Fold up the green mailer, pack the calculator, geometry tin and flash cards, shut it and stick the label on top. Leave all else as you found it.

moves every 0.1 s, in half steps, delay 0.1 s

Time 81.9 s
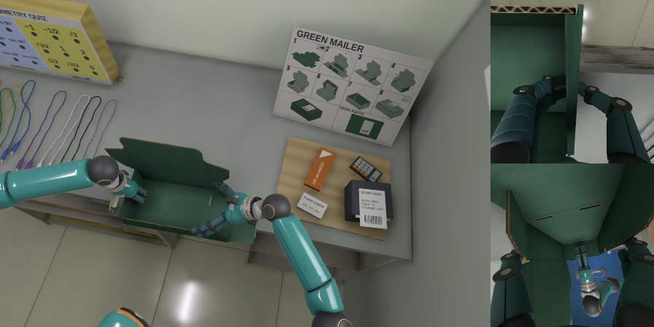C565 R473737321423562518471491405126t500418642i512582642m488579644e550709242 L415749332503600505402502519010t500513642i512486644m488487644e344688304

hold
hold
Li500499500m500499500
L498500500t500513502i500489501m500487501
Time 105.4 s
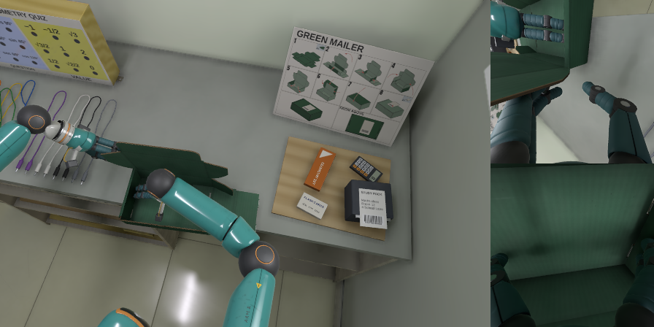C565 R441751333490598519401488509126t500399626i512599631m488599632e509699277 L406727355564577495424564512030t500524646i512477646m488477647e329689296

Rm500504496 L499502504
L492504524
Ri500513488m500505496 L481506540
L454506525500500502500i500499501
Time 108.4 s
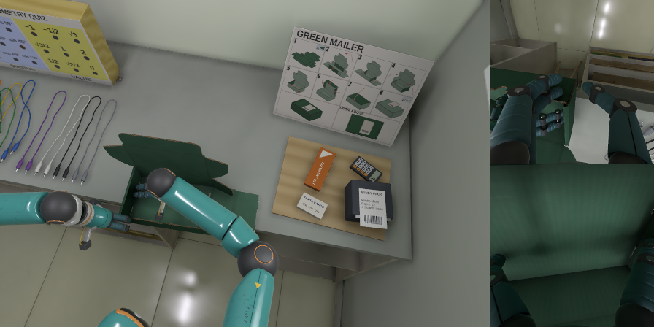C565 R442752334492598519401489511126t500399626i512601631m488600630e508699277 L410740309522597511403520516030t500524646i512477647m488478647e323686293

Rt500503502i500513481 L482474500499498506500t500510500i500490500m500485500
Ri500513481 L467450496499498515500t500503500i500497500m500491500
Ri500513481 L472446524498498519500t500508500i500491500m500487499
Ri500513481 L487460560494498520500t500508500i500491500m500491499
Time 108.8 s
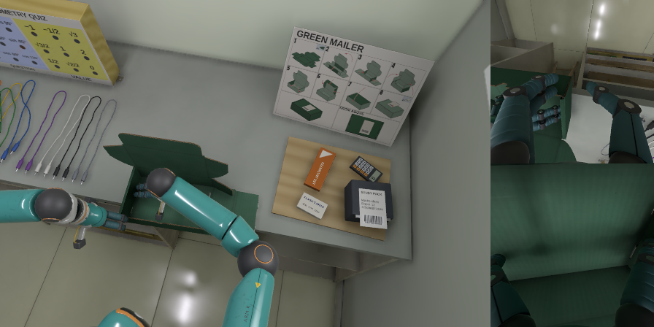C565 R442752334492598519401489511126t500399626i512601630m488600630e508699277 L406734309517598511402515516044t500531646i512471647m488467647e322681293

Ri500513481 L500478584491498516500m500495500
Rt500503503i500513481 L506492591491500514500m500501500
Ri500513481 L504510585492500512500m500502500
Ri500513481 L504520573494500509500t500501500
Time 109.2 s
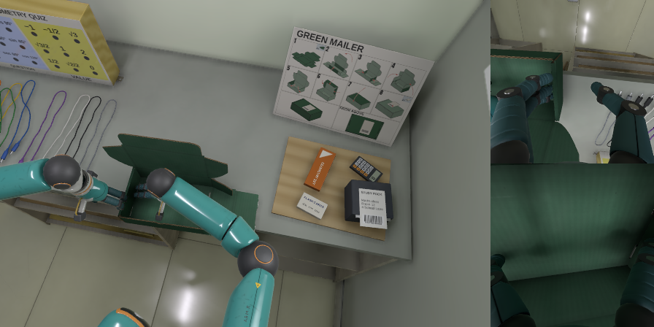C565 R441752333492598519401489511126t500399626i512601630m488600630e508699277 L404729325504600505401504514059t500538646i512463647m488460647e331679300

Ri500513480 L502516542
Ri500513481 L501506514
Rt500503504i500513481
Ri500513481
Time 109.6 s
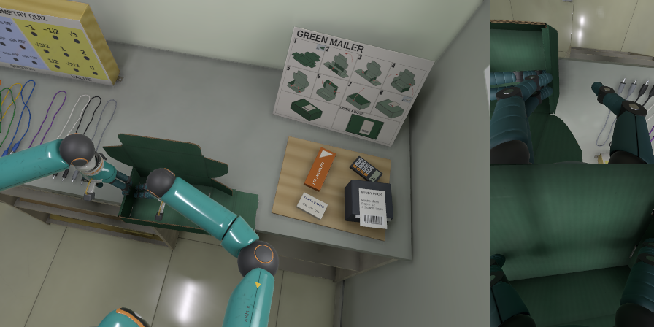C565 R441752333492598519401489511126t500399626i512601630m488600630e508699277 L405731334500600502401500514060t500539646i512462647m488462646e337680303

Rt500504503i500513480
Ri500513481 L500504500500498500500
Ri500513481 L502506500
Ri500513481 L502510500
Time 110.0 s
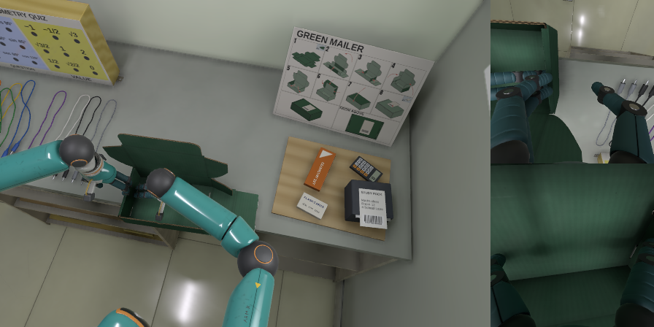C565 R441752333492598519401490511126t500399626i512602630m488600630e508699277 L405731334500600502401500513060t500539646i512462647m488462646e337680302

R493512497i500513481 L500514500
Ri500513481 L500520500
Ri500513481 L498526500498500502500
R493510497499500506500t500504504i500513481 L498532500i500497501
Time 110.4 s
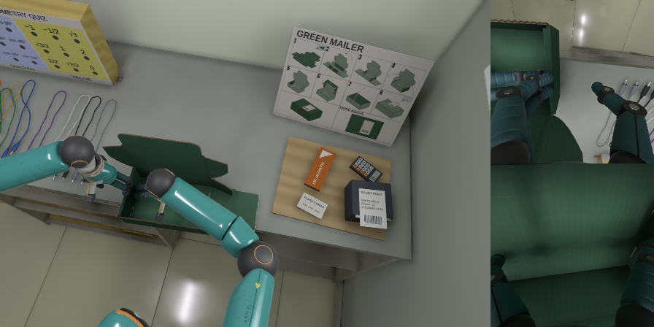C565 R441752333492598519401490511126t500399626i512602630m488600630e508699277 L406732334502600502401501513058t500539646i512464646m488463646e337681302

R495508497498500502500i500513481 L496536501i500496502m500498502
R495506497498500500500i500512482 Li500495502m500497502
R495502497498502498500i500511482 Li500494503m500496503
Ri500510483 Li500493503m500495503
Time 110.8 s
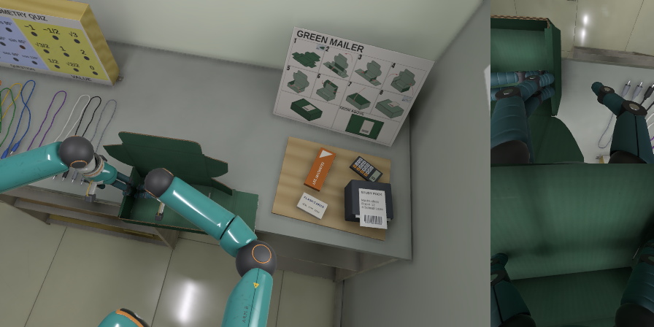C565 R442752333495598518401493511126t500401629i512604628m488600630e506698278 L406733334504600502401503514057t500539646i512465645m488465645e337681302

R492502500500500502500t500499499i500509484 Li500492503
Ri500509485 Li500492503m500494503
Rt500498499i500509485 Li500492503
Rt500498498i500509484 Li500491503
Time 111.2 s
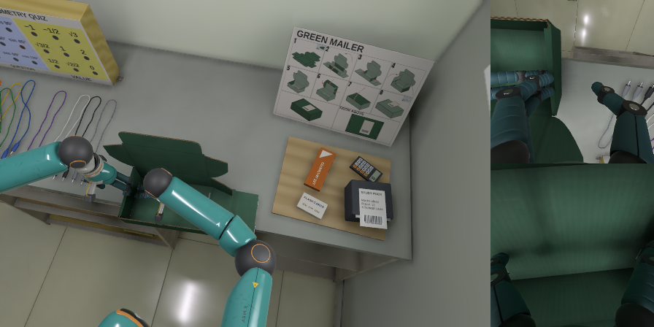C565 R443752333497598518401494512126t500402629i512605626m488600630e506698278 L406733334504600502401504514058t500539646i512464645m488464646e336681302

Rt500498498i500509485 Lm500494502
Rt500498498i500509485 L496534501i500491503m500494502
Ri500509484 Li500490503
Rt500498499i500509485 Lm500494502
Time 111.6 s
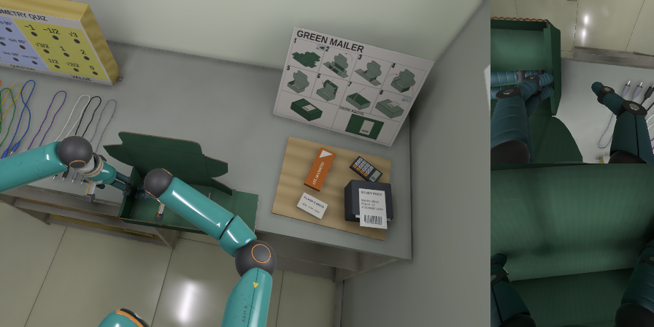C565 R443753333496598518401494513126t500400627i512605627m488600630e506698278 L406733334504600502401504514058t500539646i512464646m488463646e336681302

Ri500509485
Rt500499499i500509485 Lm500493502
R494498501500498500500i500509484 Li500489503
R496496501i500509484 L498532500i500489502
R498496502500498498500i500509485 L498520500m500493501
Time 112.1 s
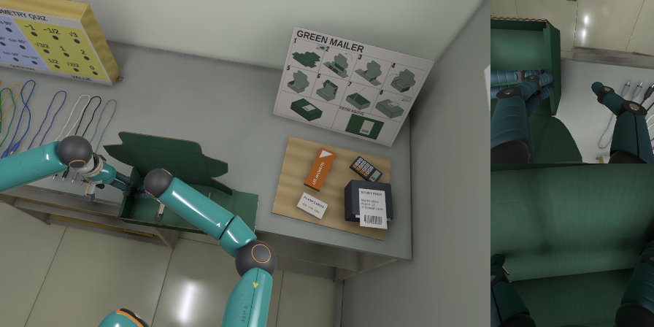C565 R443753333497598518401494513126t500398626i512606626m488600630e506698278 L406732334504600502401504514059t500539646i512463647m488462647e336681302

R500494502t500501500i500508485 L498504500i500489502
R500494502i500508486 L500484500
R498496502500500500500i500507487 L502466500m500501500
Ri500502493 L502468498i500505499m500505499
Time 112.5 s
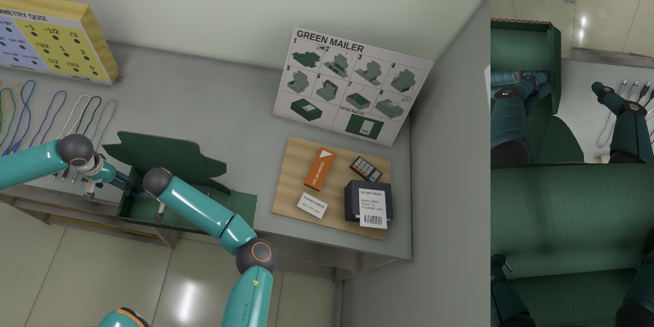C565 R443752333497598518401495512126t500399626i512612620m488600630e507698278 L405730334501600501401501513067t500539646i512453649m488456648e337681302

Ri500497500 L500490498i500508498
Ri500494505 Li500508498
Ri500494506
Ri500497503
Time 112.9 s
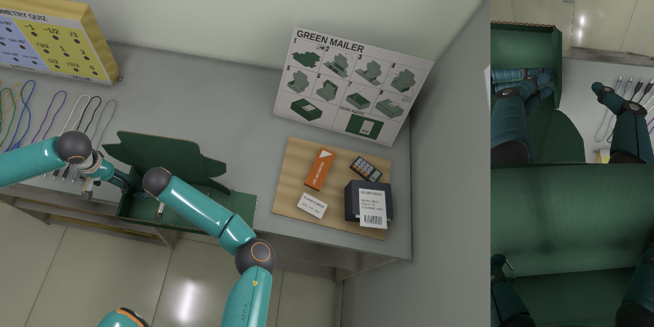C565 R443752333498598518401496512126t500399626i512606626m488600630e506697278 L405727334500600502401500513061t500539646i512461647m488461647e338678303

hold
Ri500502498
R500504498
hold
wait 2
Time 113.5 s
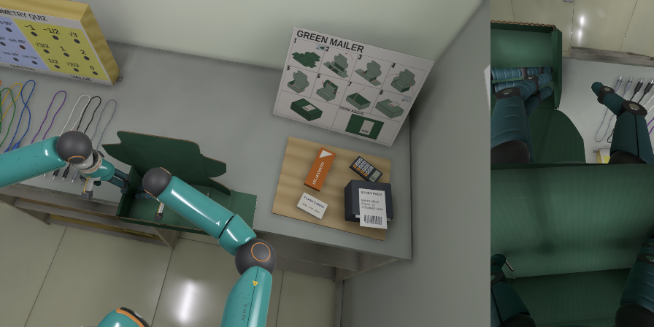C565 R443752333498598518401496512126t500399626i512602630m488600630e506698278 L405727334500600502401500513060t500539646i512461646m488461647e338678303

R504500499500504498500t500507507i500492504m500491505 L482496512500500490500t500492500i500508500m500508500
R506496499500506498500t500512511i500487507m500487509 L465492521500502480500t500488500i500512500m500512500e448492475
R506492497500506498500t500512510m500487508 L465494527499502472500t500488500i500512500m500512500
R507494496497508496500t500511508i500492504m500490506 L477502529497502466500t500488500i500512500m500513500
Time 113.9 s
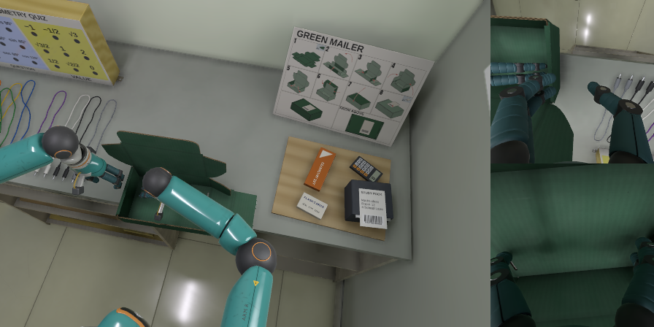C565 R444751333499598518401496515126t500407634i512591636m488591636e507697278 L401726337510599502401510514044t500530646i512470647m488469647e332678300

R508492498499508496500t500505504i500493505m500494504 L481502530499502465500t500494500i500505500m500506500
R506494499500508498500t500504503i500495503 L479504531501502465500t500495500i500505500m500506500
R504504499t500501500i500499500m500501500 L479504529501502465500t500496499i500502500m500503499
R500514498t500506503i500496502m500496502 L479504529499504465500t500490496i500507498m500508497
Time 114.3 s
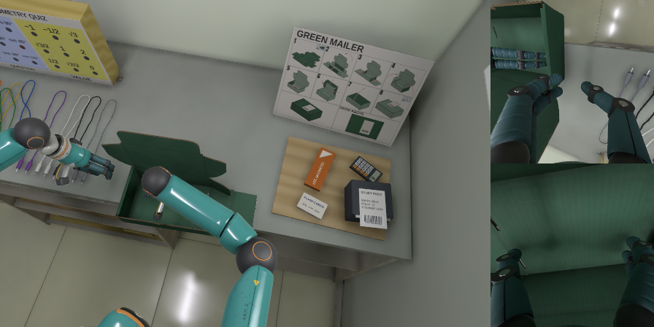C565 R445750332502598518402498521126t500415640i512584640m488584641e507697279 L397726344539592501409538516025t500521646i512478647m488479647e321681292

R500522498t500501500i500499501m500499500 L481504530499504465500t500497499i500501499m500502499
R502524500t500504502i500497501m500495502 L482504532499502465500t500502501i500501501m500500501
R502524500t500511505i500493503m500491504 L484504532499502465500i500500501
Rt500520509i500487505m500486506 L489506539500502469500
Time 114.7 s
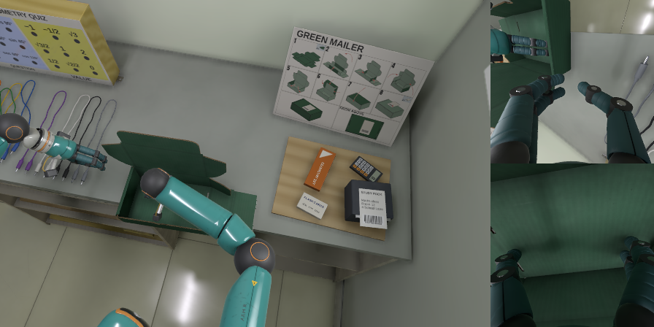C565 R445751332504598518402500521126t500415639i512583640m488579643e506697279 L393726351561579500422560518021t500519645i512480647m488481647e318687289

Rt500525510i500483507m500484506 L500504563500500482500
Rt500525510i500481508 L516502580
Rt500518507i500487505m500493502 L544500561e566498546
R502524500498500502500t500512505i500493503m500499500 L563500522e544496528
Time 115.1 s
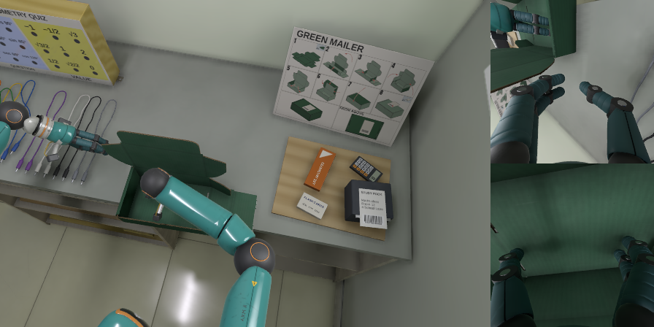C565 R445751332503598518402500521126t500417641i512579643m488573646e506697278 L397726364568573499428567518021t500520645i512481647m488481647e329690296

R502524500t500508504i500496502m500502499 L536496477e489498494
Rt500505503i500498502m500504499 L500498439502498502500e442498463
Rt500504502i500499501m500505498 L485500425505496503500e427492449
Rt500502501i500500501m500505498 L496498427505494503500e438486453
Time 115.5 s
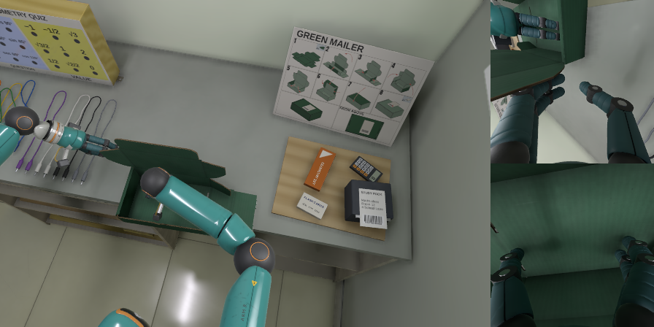C565 R445751332504598517402500521126t500417641i512580643m488575645e506697279 L401726356567574501427566518021t500520646i512481647m488481647e325690294

Ri500501500m500504498 L518502433503494504500e459486467
Rt500502501m500503499 L536496444503494504500i500499500
Rt500502501i500501499m500503499 L552490463505494503500
Rt500501501i500502499 L560488482505494505500i500497501
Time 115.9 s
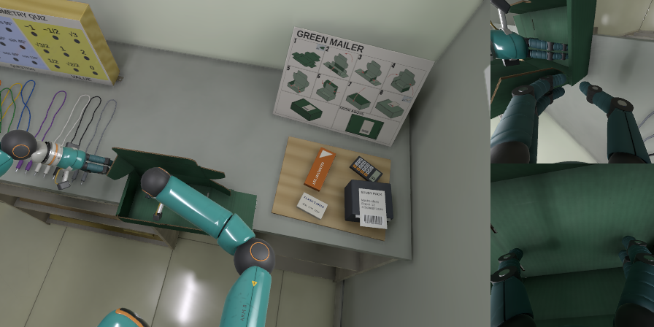C565 R445751332503598517402499521126t500416640i512580643m488581643e506697278 L407725342564576508424562516020t500520646i512483646m488481647e316687287

L561486500505492505500
L555488512505492503500m500498500
L535492512m500496501
Li500501500m500495501
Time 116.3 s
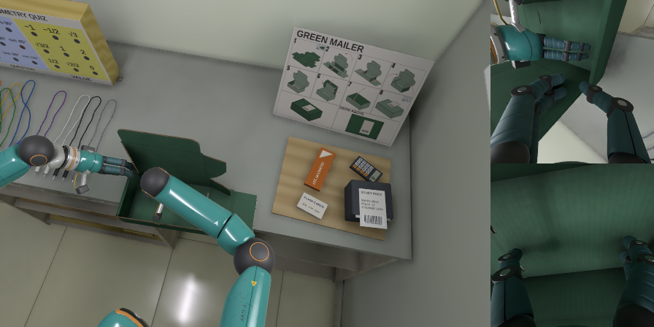C565 R445751332503598517402499521126t500415640i512581642m488582642e506697279 L417722343562578513421560514020t500520646i512481647m488485646e321687292

Rt500502500m500501499 Lm500494501
Lm500493502
L498502502m500493502
Rt500503502m500499500 L477508498498504498500m500493502
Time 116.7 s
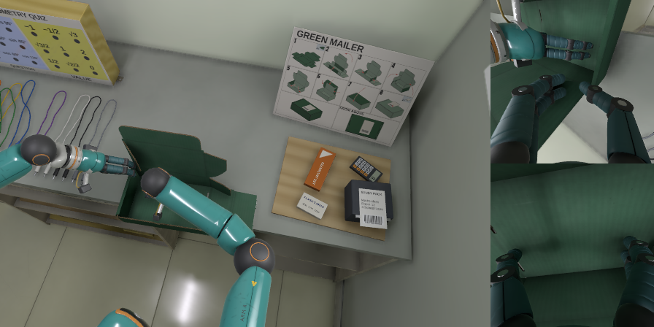C565 R445751332503598517402499521126t500415639i512581642m488582642e506697278 L417722343562578513421560514020t500520646i512481647m488483646e321687292

Rt500507504i500497502m500496502 L453514497495508497500i500499500m500493501
Rt500512506i500493503m500492503 L432514515493510495500
R502518498t500514507i500490504m500491504 L430510526493510495500m500498500
R501508496t500510504i500494502m500497501 L447506490496506499500m500502500
